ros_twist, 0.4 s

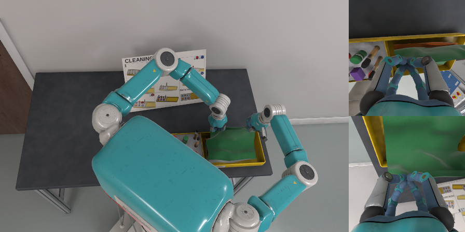R 547 -129 940, 3 22 -97, 6 97 22, 1, tips 0 -8 120, 8 0 119, 0 7 119, -7 0 118. L 436 -4 943, 8 -11 -99, 99 -7 8, 2, tips 0 9 120, 9 0 121, 0 -6 119, -6 0 119. Base. Camera -240 -145 2167, 43 24 -87, 60 -79 8

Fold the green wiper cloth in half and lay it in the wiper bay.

right_twist: {linear: {x: -0.030, y: -0.016, z: -0.039}, angular: {x: -0.01, y: 0.03, z: -0.05}}
right_gripper: {position: 0.000}
right_thumb: {thumb_x: 0.000, thumb_y: 0.000, thumb_z: 0.000}
right_index: {index_x: 0.000, index_y: 0.000, index_z: 0.000}
right_middle: {middle_x: 0.000, middle_y: 0.000, middle_z: 0.000}
right_ring: {ring_x: 0.000, ring_y: 0.000, ring_z: 0.000}
left_twist: {linear: {x: -0.017, y: -0.007, z: -0.045}, angular: {x: -0.01, y: 0.00, z: -0.06}}
left_gripper: {position: 0.000}
left_thumb: {thumb_x: 0.000, thumb_y: 0.000, thumb_z: 0.000}
left_index: {index_x: 0.000, index_y: 0.000, index_z: 0.000}
left_middle: {middle_x: 0.000, middle_y: 0.000, middle_z: 0.000}
left_ring: {ring_x: 0.000, ring_y: 0.000, ring_z: 0.000}
cmd_vel: {linear: {x: 0.000, y: 0.000}, angular: {z: 0.000}}
